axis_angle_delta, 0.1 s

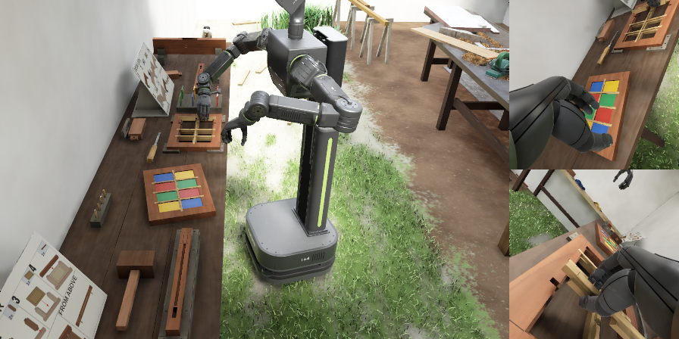R 392 -256 55, 12 32 -94, 16 93 34, 14, tips 13 24 105, 17 51 106, 4 50 105, -11 48 102, -23 46 92. L 398 357 268, 0 0 -100, -70 72 0, 39, tips 13 -14 105, 17 -65 106, 3 -65 105, -11 -66 102, -23 -68 92. Base. Camera 747 1710 1076, -25 -79 -55, -96 28 2

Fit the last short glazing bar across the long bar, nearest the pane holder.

right position: -0.1 0.0 -1.1; rotation: -0.96 -0.15 -0.24 0.3; gripper: 0.0; thumb: 0.0 1.0 -0.3; index: 0.0 -0.6 -0.2; middle: 0.0 -0.3 -0.1; ring: 0.0 -0.2 -0.1; little: 0.0 0.1 0.0
left position: 0.0 0.0 0.0; gripper: 3.9; thumb: 0.0 0.0 0.0; middle: 0.0 0.0 0.0; ring: 0.0 0.0 0.0; little: 0.0 0.0 0.0
base: 0.0 0.0 0.0
